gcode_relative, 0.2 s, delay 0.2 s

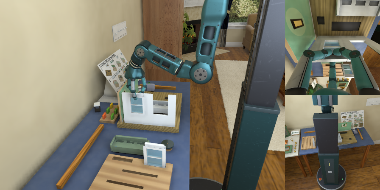R 405 4 191, -6 7 -100, -95 31 8, 13, tips 0 -11 148, 10 6 148, -20 11 152. Base. Camera 13 805 631, 37 -82 -44, -92 -39 -5

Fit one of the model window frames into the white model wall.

G91 G1 X0.0 Y0.0 Z0.0 A0.0 B0.0 C0.0 S26.2
M100 (thumb) 0.0 -19.2 6.1
M100 (index) 20.5 12.0 7.5
M100 (middle) -21.6 12.0 9.0
